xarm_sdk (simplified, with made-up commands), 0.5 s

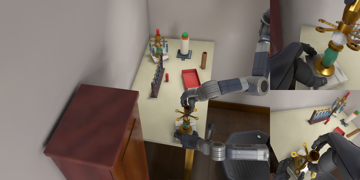R 537 50 209, 14 12 -98, 26 -96 -8, 38, tips 15 21 124, 24 74 125, 7 73 125, -10 40 65, -22 39 59. L 541 82 41, -3 -77 -64, -99 12 -9, 72, tips 20 -4 125, 24 -91 126, 9 -92 125, -10 -41 63, -22 -40 57. Base. Camera 724 829 1215, 5 -68 -73, -99 5 -11
right.set_servo_cartesian([536.5, 50.1, 209.1, -175.6, -9.6, 14.5])
right.set_gripper_position(335)
right.move_thumb(14.8, 20.5, 124.3)
right.move_index(24.0, 73.5, 124.9)
right.move_middle(6.5, 73.4, 125.1)
right.move_ring(-9.8, 40.5, 64.7)
right.move_little(-21.7, 38.7, 58.6)
left.set_servo_cartesian([540.7, 82.4, 40.8, -171.9, -50.0, -103.1])
left.set_gripper_position(639)
left.move_thumb(20.4, -4.4, 124.9)
left.move_index(23.7, -90.9, 125.7)
left.move_middle(8.5, -92.2, 124.8)
left.move_ring(-9.7, -40.9, 63.0)
left.move_little(-21.6, -39.8, 56.8)
base.move(0.0, 0.0, 0.0)

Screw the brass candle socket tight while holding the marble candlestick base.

right.set_servo_cartesian([538.7, 49.4, 208.9, -168.1, 0.1, 74.1])
right.set_gripper_position(334)
right.move_thumb(15.0, 20.7, 124.4)
right.move_index(24.0, 73.5, 125.4)
right.move_middle(6.5, 74.1, 125.6)
right.move_ring(-9.8, 40.6, 65.7)
right.move_little(-20.7, 38.7, 59.6)
left.set_servo_cartesian([539.7, 80.9, 34.2, -172.4, -49.6, -102.7])
left.set_gripper_position(657)
left.move_thumb(15.4, -2.3, 124.9)
left.move_index(23.7, -91.2, 125.7)
left.move_middle(6.3, -91.3, 125.9)
left.move_ring(-9.7, -40.7, 63.9)
left.move_little(-21.0, -39.7, 58.4)
base.move(0.0, -0.1, 0.0)
